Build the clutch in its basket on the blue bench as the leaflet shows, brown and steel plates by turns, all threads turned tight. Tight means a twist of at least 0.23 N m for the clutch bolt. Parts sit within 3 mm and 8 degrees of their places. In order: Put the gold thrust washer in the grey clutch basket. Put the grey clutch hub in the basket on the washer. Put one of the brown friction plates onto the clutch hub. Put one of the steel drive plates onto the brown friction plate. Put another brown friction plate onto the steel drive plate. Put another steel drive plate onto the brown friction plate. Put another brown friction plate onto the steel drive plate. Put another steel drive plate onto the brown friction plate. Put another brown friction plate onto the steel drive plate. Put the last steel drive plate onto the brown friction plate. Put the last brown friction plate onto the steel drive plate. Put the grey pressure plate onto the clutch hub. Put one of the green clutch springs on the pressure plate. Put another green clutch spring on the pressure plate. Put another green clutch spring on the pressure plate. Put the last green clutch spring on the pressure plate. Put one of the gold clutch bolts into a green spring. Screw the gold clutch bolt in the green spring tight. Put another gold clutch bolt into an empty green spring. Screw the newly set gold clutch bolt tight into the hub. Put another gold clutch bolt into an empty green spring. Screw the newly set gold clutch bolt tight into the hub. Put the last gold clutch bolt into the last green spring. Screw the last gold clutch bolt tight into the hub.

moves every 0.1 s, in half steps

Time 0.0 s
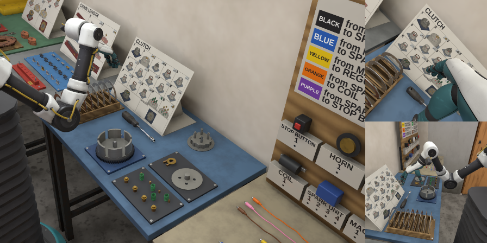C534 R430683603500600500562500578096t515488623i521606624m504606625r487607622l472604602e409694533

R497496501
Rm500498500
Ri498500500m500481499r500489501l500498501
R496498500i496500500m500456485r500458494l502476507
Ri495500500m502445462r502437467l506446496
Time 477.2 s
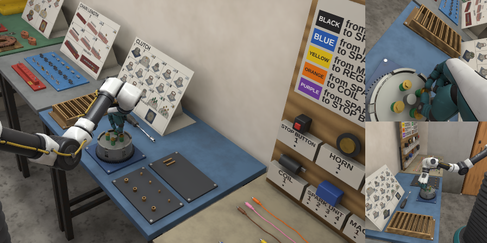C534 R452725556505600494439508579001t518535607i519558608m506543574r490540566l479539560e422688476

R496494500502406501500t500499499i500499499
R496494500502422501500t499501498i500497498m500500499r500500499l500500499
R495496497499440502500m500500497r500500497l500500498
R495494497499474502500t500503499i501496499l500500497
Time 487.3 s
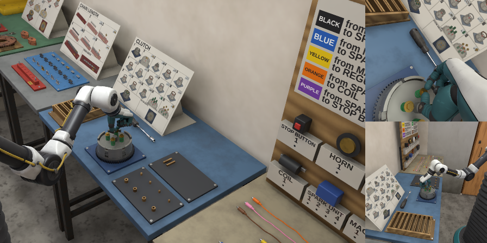C534 R452725556496600494550508586000t517535606i519556608m506543568r490540560l479540555e407700471

R496498495498600499500t501509496m500500497l500500498
R496498495498598499500t501509495i502491495m500500497r500501498l500501498
R495498497498590499500t501510495i502490495m500501498
R495498497498572499500i502490494m500501498r500501499l500501499
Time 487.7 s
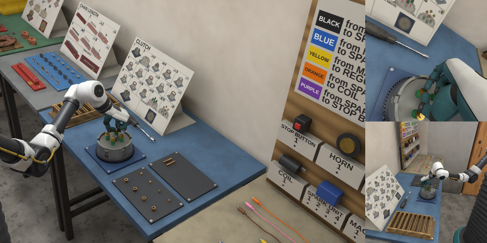C534 R452725555492600498594508534000t517535606i519556608m507544565r490541558l479541552e397697479

R495498497498550499500t501507497i501494497m500500499
R497498498498524499500t500501499i500499499m500499501r500500501l500499500
R497498498498508499500t501498500i500502500r500499501
Rt501496501i500504500
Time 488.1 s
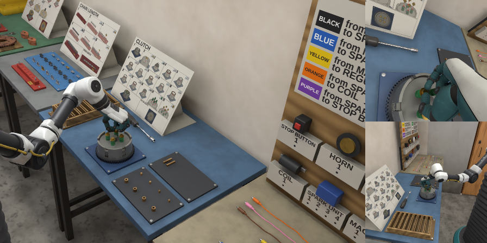C534 R452725555493600499599508512000t517535606i519556608m507543565r490541558l478540552e396695483

Rt501495500
Rt500498500i499504500m500500502r500500501l500500502
Rm500500505r500500502l500499503
Rt500501500m500500506r499501504
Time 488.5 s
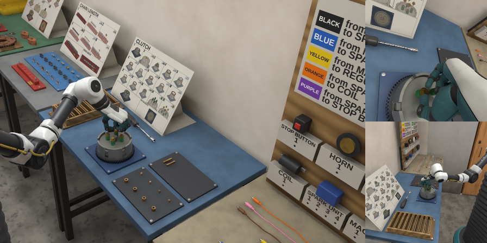C534 R452726555493600498599507512006t517531607i518561608m507543568r490540559l478540554e396695483

Rm500500506r500500504
Rm500500502r500500504l501500502
Rm500500502r500500502
Rr500500502
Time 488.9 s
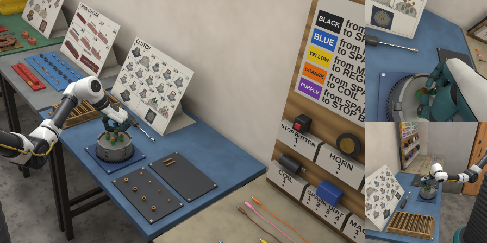C534 R452725555493600498599507512006t517532607i518562608m507543573r490541564l479539557e396695483

Rm500501502r500500502l500500502
R498496499500488500500
R498496499501458498500l500500502
R498498499503430499500
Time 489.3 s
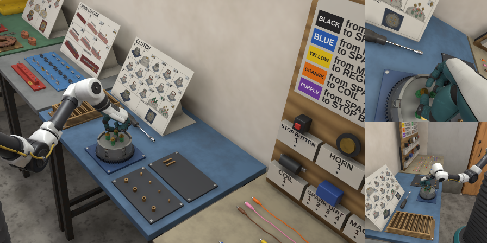C534 R452726555493600497595507531006t517532606i518562608m507544574r490541566l479539559e396696481

R498498499502410501500
R499496502500400500500t500505500i501495500
R499496502501396498500
R498496503502400501500i501495500
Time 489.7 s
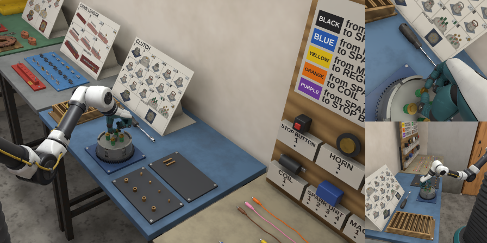C534 R452726556497600493550507586001t517535607i519558608m507544574r490541566l479539559e404700472

R496496502502412501500t500498500i500495500
R497496501502436501500t500500498i500497498m500500499
R497496501502478501500t500502498i500497497m500500498r500500498l500500499
R497496498502520501500t501505498i501495497m500500497r500500497l500500498
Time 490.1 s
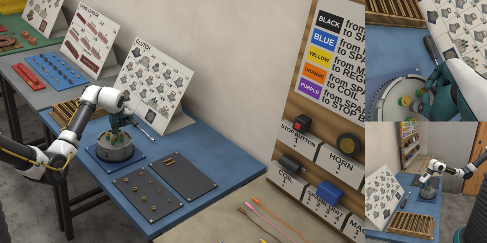C534 R452726556499600493520507598000t517535606i519556607m507544573r490541565l478539559e413698469

R495496497500560500500m500500497l501500497
R496496495500586500500t501506498i501495498m500500497r500500497
R496498495500598500500t501507497i501493497m500500497r500500497l501501498
R496498495500598500500i502492496m500500497r500500497l500501498
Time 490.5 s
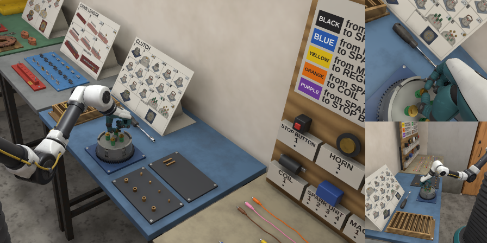C534 R452725556495600496572507569000t516535607i519556608m507544569r490541561l479540556e403700472

R496500495497598501500t503508496m500500497
R496500495497598501500t503509495i502492495m500500497r500501498l500501498
R493500496498598499500
R493498496499592497500t503510494i500491495m500500498r500501498l500501498
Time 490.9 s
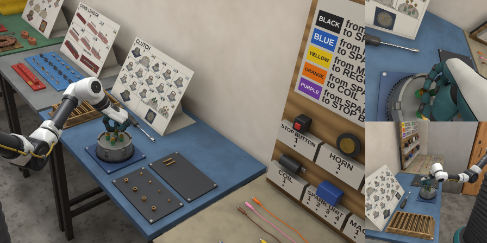C534 R452725555493600500599507507000t516535606i521556608m507544566r490542559l479541553e396695482

R495498497498574499500
R494498498498550499500t502507497i500494497
R496498500500526500500t501502499i502498499m500500501r500500501l500500501
Rt500498500i501502500
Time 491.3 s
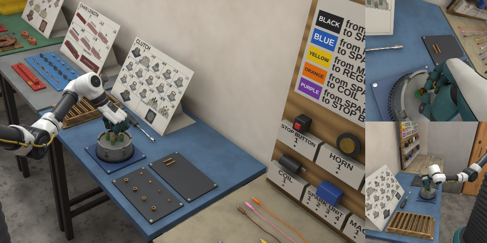C534 R452725555493600502597507477000t516535606i520556608m507544565r490542559l478541553e396690488

Rt500496500i501504500
hold
Rt500499500i501504500
Rt501501500i499503500m500499504r500500502l501498503
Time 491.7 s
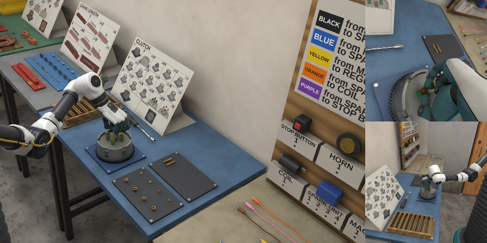C534 R451726555493600502597507477006t516532606i520561608m507544566r490542559l478541554e396690489

Rt501501500m500500506
Rt501500500i498501500m499500506l500500503
Rm499500504r499500502l500500503
Rm500500503l500500502
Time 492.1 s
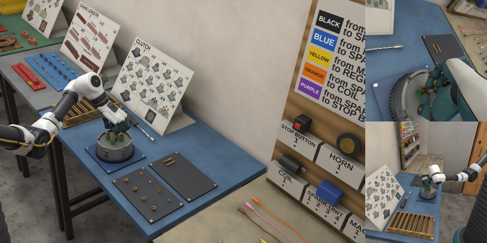C534 R452726555493600502597507477006t517532606i518562608m506543573r490542562l479540558e396690488

R497492498t500497500i499503500r500500502l500499502
R497480498r500500502
R497472498498496499500
R498468499499486497500r500500502
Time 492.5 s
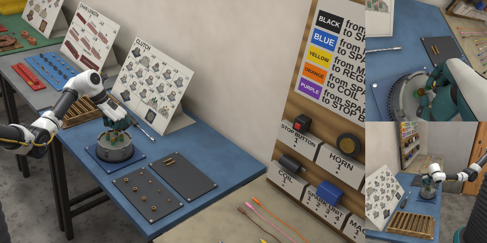C534 R451722555493600501597507479010t517529606i518565608m507544574r490541564l478539559e396689489

R497468501500474496500r500499501
R496470500499460494500r500499501
R497472498500454493500r500499501
R497476498500454493500
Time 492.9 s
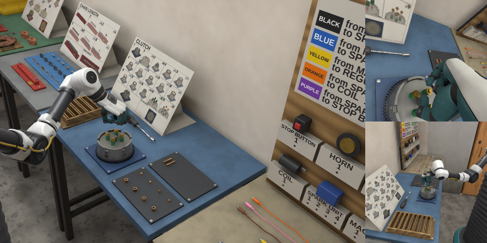C534 R452717555497600500600503507010t517529606i518565608m507544574r490540566l478539559e395693485

R497480498499462494500
R497484501500472496500
R498488499501484498500
hold
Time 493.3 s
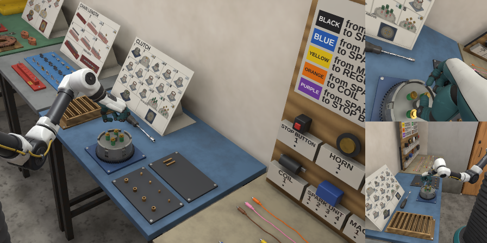C534 R452714555500600499597500525010t517529606i518565608m507544574r490540566l478539559e395695482

hold
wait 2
Rt501498503i499502504m500500502
Rt501489512i498513514m499502517r500498509l500500502
Rt500475518i500527517m497521540r499507535l502498520
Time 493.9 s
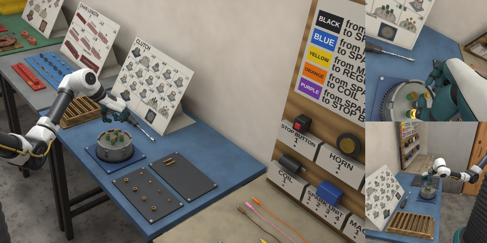C534 R452714555500600499597501525022t518522615i516574619m506544586r490538572l479538561e395695482

Rt499466513i502532511m496544546r497538553l498517544
Rt498471504i505526502m499553531r498563542l493553543
Rt498484499m500541510r499550520l490562521
Rt498493498i503504499m501523500r500525502l495541501
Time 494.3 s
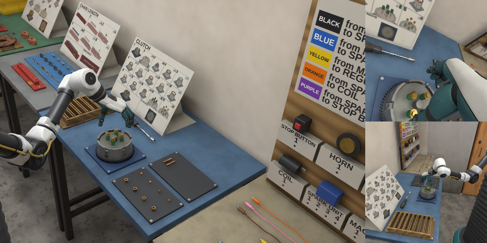C534 R452714555500600499597501525096t516489623i520604625m504600626r488597624l471592608e395695482

Rr500513498l500520493
hold
hold
hold
hold
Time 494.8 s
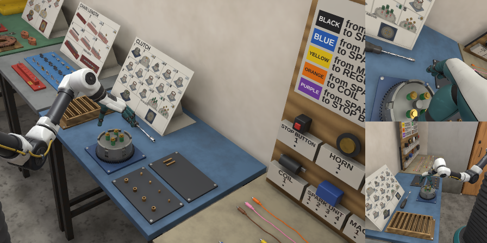C534 R452714555500600499597501525096t515488623i521606624m504606625r488606622l472604602e395695482

R496498500501498498500t500502501i500499500m500498500r500499500l500499500
R494498506499492497500t500518502i500488501m500488500r500488500l500491505
R489498514496484495500i500486501m500488500l500492504
R483498527494470494500i500487500m500488500r500489500
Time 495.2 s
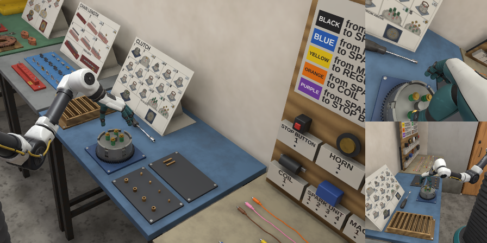C534 R450714557502600498594499533075t515504625i521593625m504595625r488595622l472595607e394695483

R475500539491456492500t500510499i500488500m500488500r500488500l500489503
R473500547490448489500t500504500i500488500m500488500r500488500l500488502
R471500550491444487500t500506500i500495500m500489500r500489500l500495501
R471500550491442487500t500505500i500496500m500495500r500495500l500500499
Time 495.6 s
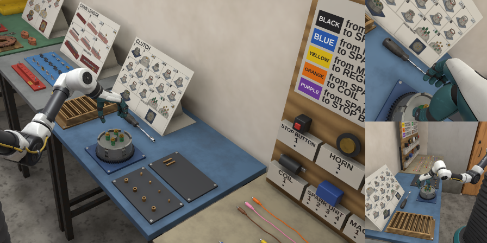C534 R445715567512599493575496566055t515511625i521581625m504581625r488581622l473584610e391694485

R468502551489440488500t500503500m500497500r500497500l500499499
R469502549489442488500m500499500
R471502550490442489500t501507500i500495500m500497500
R473500547490444489500t500503500i500498500m500499500
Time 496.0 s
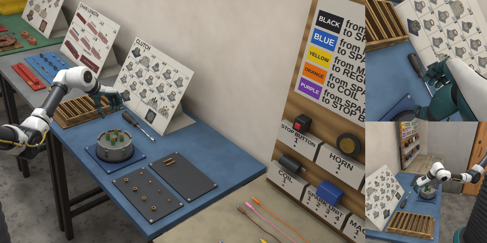C534 R440716578523597492540498592047t515516625i521577625m504578625r488580622l473582609e389691489

R473500542492450490500t500499500i500501500
R480508528495466492500t500497500m500501500
R489514514498482496500t500498500
hold
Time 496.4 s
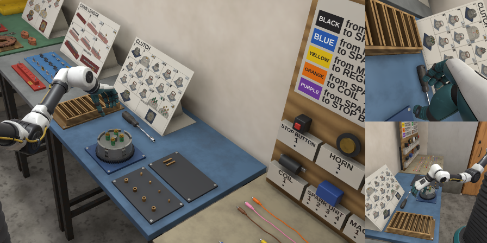C534 R437719584529595494519501598050t515514625i521579625m504579625r488580622l473582609e389688492

R498500499
hold
hold
hold
B502503497
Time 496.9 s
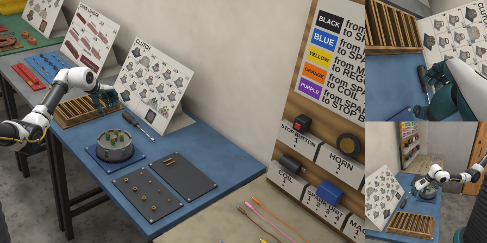C534 R437719584529596494519500598050t515514625i521579625m504579625r488580622l473582609e389688491

B505509492
R494496501500498500500 B509517485
B514524479
B518531473
